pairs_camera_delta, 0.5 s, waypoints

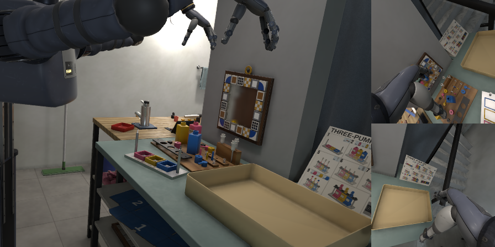R 160 -209 777, -12 97 22, 99 11 10, 96, tips 15 -12 123, 21 106 124, 4 106 125, -13 107 122, -28 104 102. L 52 -317 1208, -13 97 22, -99 -11 -10, 96, tips 15 12 123, 21 -106 124, 4 -106 125, -13 -107 122, -28 -104 102. Base. Camera 456, 12 -97 -22

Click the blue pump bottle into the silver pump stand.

R: position x=+0 y=-2 z=+3 rotation rx=-0.1 ry=+0.0 rz=+0.0 | L: position x=-2 y=-1 z=+3 rotation rx=-0.1 ry=+0.0 rz=-0.1 | base forward=+0 left=+0 turn_left=-5.4
